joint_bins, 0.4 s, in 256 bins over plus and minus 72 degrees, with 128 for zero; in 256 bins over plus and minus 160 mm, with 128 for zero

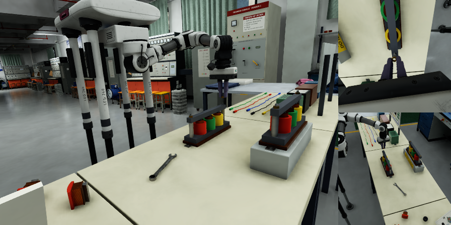R joints -84 109 94 118 75 78 -130, 630 181 156, 0 0 -100, -99 -14 0, 11. Torso joints 628. Base. Camera 1083 -609 312, -70 67 -25, 71 70 -7

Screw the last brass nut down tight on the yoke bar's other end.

128 130 129 129 127 126 84 1 128 128 128 128
